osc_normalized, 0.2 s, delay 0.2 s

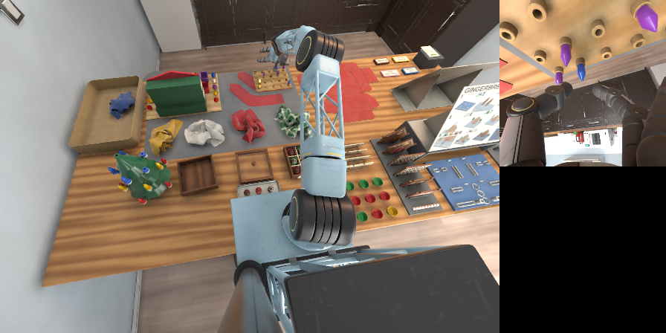R 1110 -170 863, 57 -18 -80, 45 88 13, 32, tips 0 -29 176, 30 122 159, 0 27 178, -30 125 157. Base. Camera 0 194 1655, 43 -7 -90, -15 -99 0

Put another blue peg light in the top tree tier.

[-0.001, -0.001, -0.050, 0.000, 0.000, 0.000, 0.86, 0.000, 0.007, 0.004, 0.000, 0.000, 0.000, 0.000, 0.001, 0.004, 0.000, 0.000, 0.000, 0.000, 0.000, 0.000]
